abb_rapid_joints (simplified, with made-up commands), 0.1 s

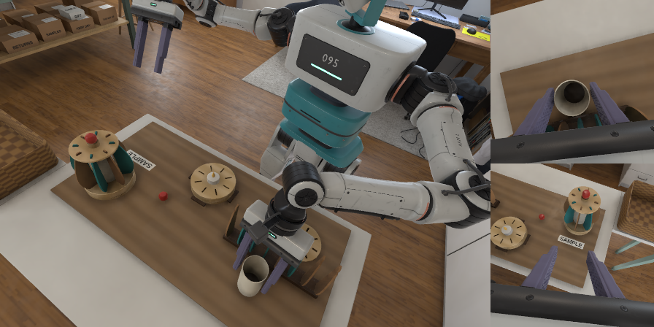R joints 51 76 -17 110 -88 90 3, 481 -374 282, 52 26 -81, 44 -90 0, 56. L joints 84 35 -82 83 -111 83 56, 612 204 98, 32 5 -95, 13 -99 0, 66. Torso joints 349. Base. Camera 792 270 656, -53 -41 -75, -70 70 11
T_ROB_R: MoveAbsJ [50.6,76.4,-16.9,109.9,-88.2,89.7,2.6], v10, fine, tool0;
T_ROB_R: g_MoveTo 55.8;
T_ROB_L: MoveAbsJ [83.7,34.8,-82.4,83.5,-111.3,82.9,56.2], v10, fine, tool0;
T_ROB_L: g_MoveTo 66.0;
Set_torso [349.4];
Set_base [0.0,0.0,0.0];

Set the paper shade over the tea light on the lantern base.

T_ROB_R: MoveAbsJ [50.6,76.3,-17.0,109.9,-88.3,89.7,2.6], v10, fine, tool0;
T_ROB_L: MoveAbsJ [83.7,34.9,-82.4,83.6,-111.3,82.9,56.1], v10, fine, tool0;
T_ROB_L: g_MoveTo 64.5;
